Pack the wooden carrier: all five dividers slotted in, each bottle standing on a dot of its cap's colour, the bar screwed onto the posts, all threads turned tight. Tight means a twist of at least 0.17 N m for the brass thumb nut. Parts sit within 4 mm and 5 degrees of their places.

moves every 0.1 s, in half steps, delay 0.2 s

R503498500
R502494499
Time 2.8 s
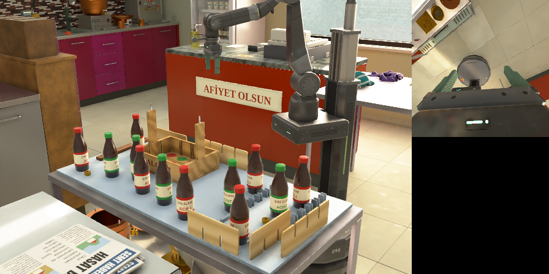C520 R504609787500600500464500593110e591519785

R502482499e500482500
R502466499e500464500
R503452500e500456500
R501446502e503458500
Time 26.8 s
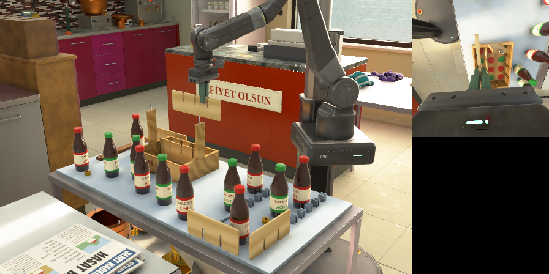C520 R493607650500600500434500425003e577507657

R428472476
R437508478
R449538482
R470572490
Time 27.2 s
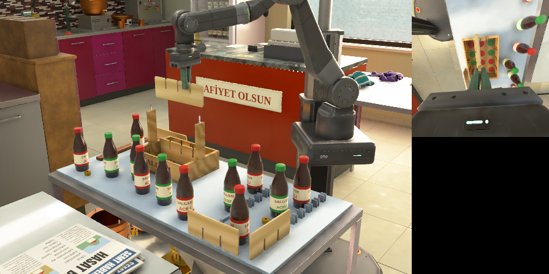C520 R478594645500600501434501425003e567513654

R488594496
R498606499
R501608498
R503606500
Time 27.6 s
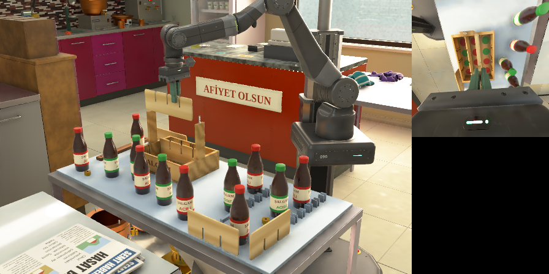C520 R470609642500600500434501425003e557520651

R503596500
R502574501
R502550501
R503524500
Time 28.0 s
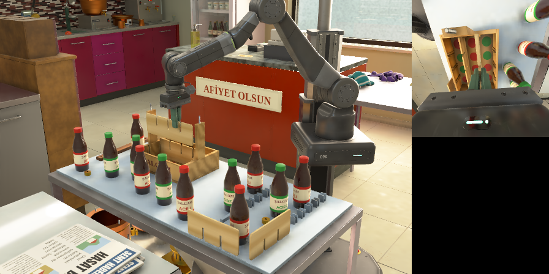C520 R470632642500600500434500425003e550527649

hold
hold
hold
R502510501
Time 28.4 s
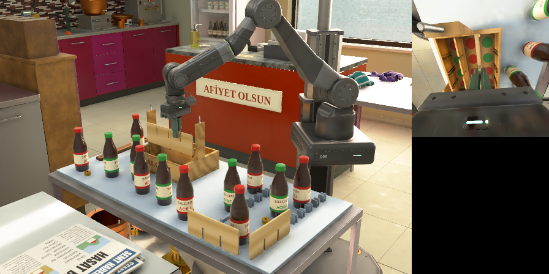C520 R470639642500600500434500425003e548530648

R503522502498500499500
R503528502
R502530501
R503540500
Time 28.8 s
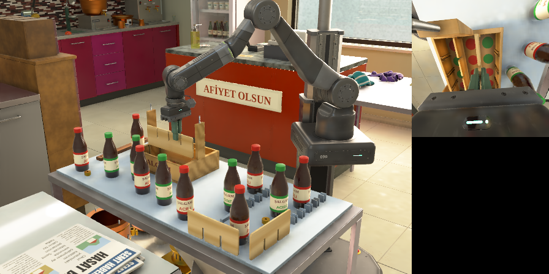C520 R470643643501600500434500425003e546531648

R503552500
R503554500
R502550501
R502538501
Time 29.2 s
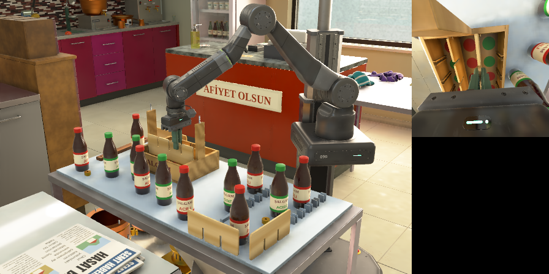C520 R470653643500600500434500425003e543535647

R500524500500500500514
R500510500
R503502500
hold
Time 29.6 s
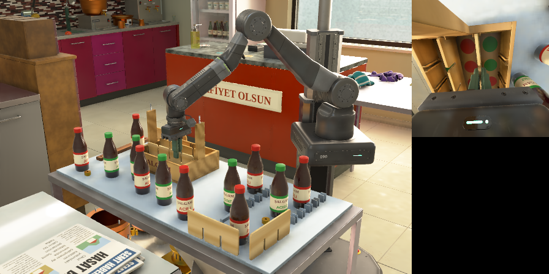C520 R470660643500600500434500425003e539540646

hold
hold
hold
hold
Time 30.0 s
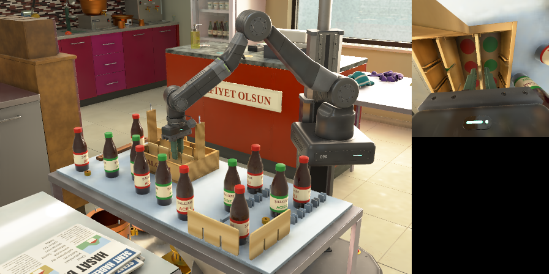C520 R470660643500600500434500425017e539540646

R502480501
R502458501
R502432497
R504414491
R506408472
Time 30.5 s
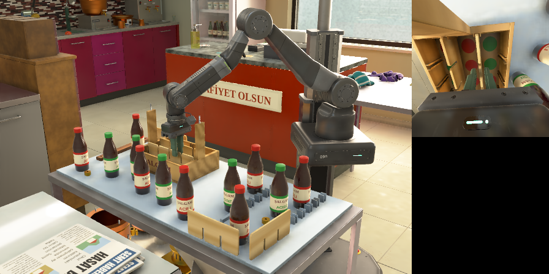C520 R470656643501600500434500425017e541538647

R511414451500500500506
R516434427
R518452411
R520468403
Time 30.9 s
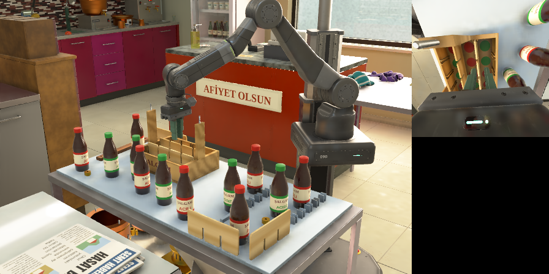C520 R471637637500600500434500425017e549529646

R522478399
R522488397500498500500
R522492397
R522492397
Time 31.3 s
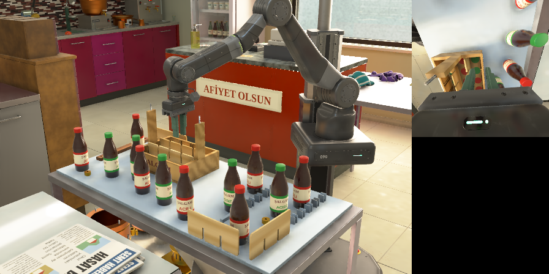C520 R475629616500600500434500425023e554527637

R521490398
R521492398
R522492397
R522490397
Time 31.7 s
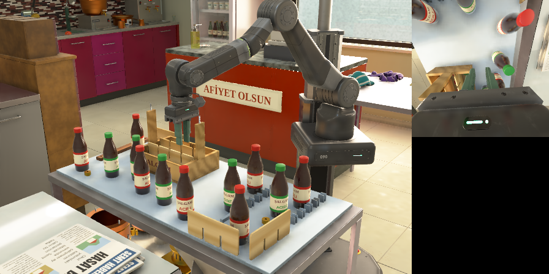C520 R479628593500600500435500424023e557531626

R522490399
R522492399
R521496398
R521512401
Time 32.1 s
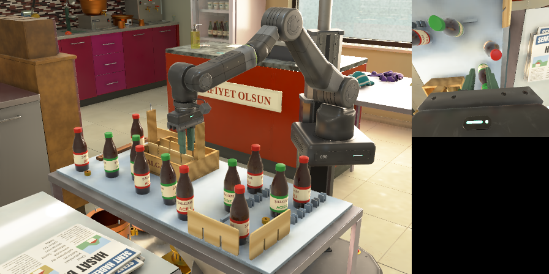C520 R483626570500600500435500424023e559537615

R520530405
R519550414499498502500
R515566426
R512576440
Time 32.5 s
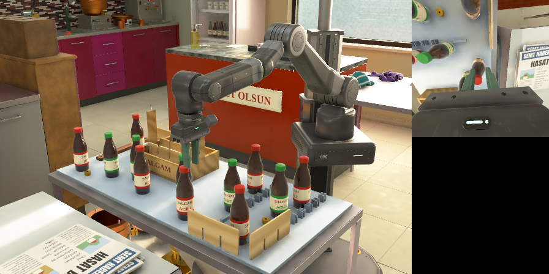C520 R488629548500600500435500424023e560549602

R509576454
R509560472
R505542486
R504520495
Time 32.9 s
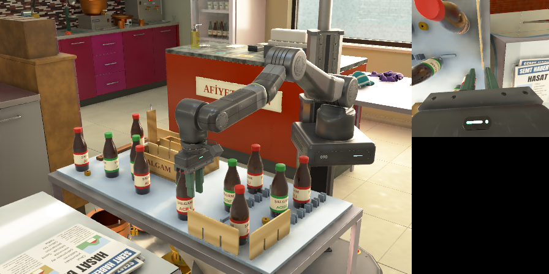C520 R490645534500600500435500424023e559565592

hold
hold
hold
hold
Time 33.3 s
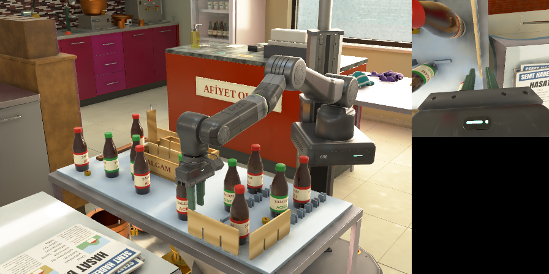C520 R491651531500600500435500424023e559569591

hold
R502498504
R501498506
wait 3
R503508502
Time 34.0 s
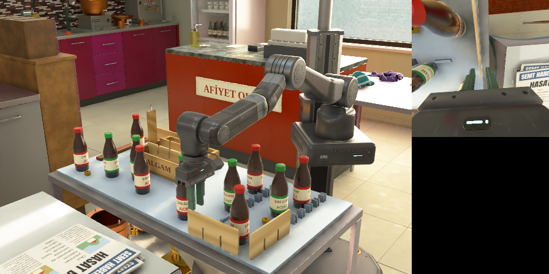C520 R491651532500600500435500424023e559569591

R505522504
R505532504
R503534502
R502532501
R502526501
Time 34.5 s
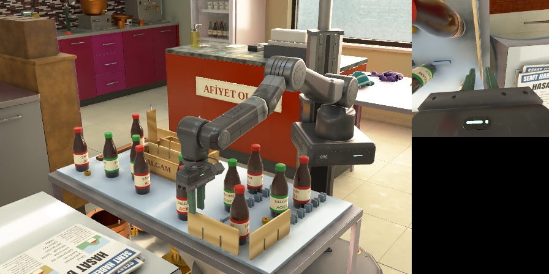C520 R491656532500600500435500424023e559570590

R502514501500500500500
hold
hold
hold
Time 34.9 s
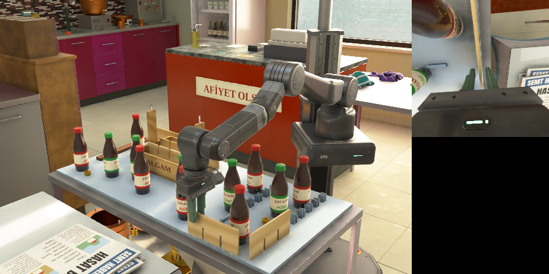C520 R491662532500600500435500424023e558574590

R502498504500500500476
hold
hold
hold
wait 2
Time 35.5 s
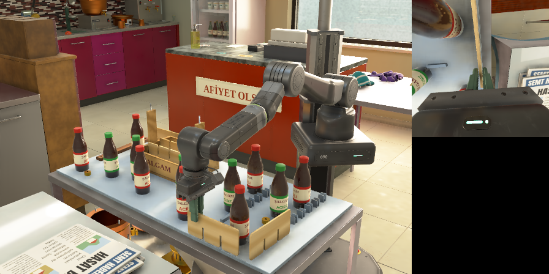C520 R491662532500600500435500424004e558574590

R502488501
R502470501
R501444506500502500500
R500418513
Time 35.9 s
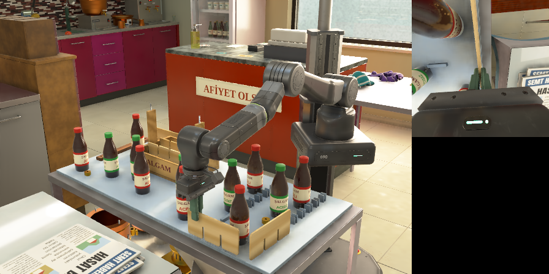C520 R491660532500600500435500424003e558573590

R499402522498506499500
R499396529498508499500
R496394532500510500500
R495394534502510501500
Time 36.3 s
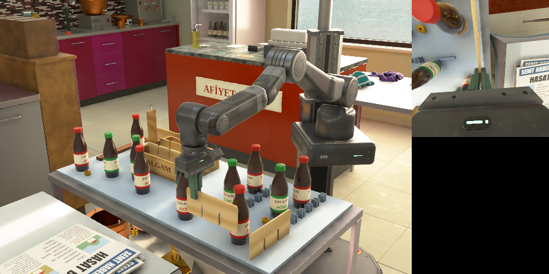C520 R490643535500600500433500426003e559564593

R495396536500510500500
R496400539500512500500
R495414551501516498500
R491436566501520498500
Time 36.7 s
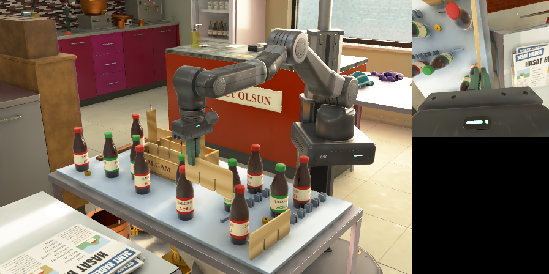C520 R489620542500600500427500431003e561551599

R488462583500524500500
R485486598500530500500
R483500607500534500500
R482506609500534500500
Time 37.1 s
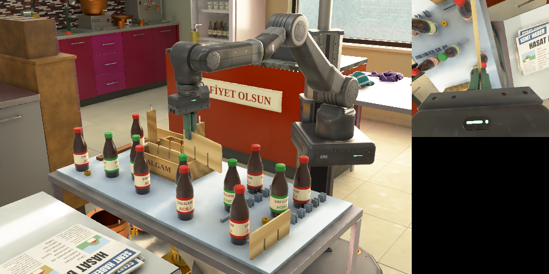C520 R486609558500600500417500444003e562540609

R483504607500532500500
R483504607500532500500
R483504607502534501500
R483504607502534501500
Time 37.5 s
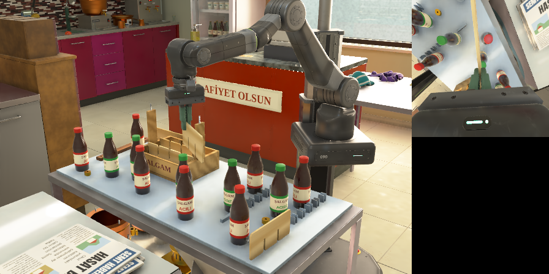C520 R482610581501600499405500467003e562529622

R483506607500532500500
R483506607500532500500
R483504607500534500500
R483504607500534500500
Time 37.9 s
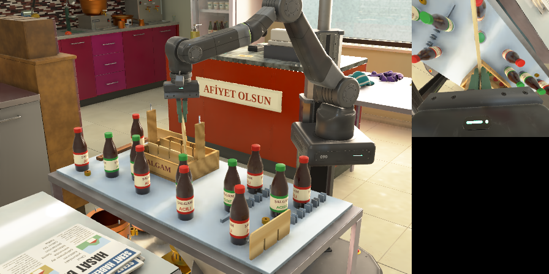C520 R478612604500600500400500492003e561524633

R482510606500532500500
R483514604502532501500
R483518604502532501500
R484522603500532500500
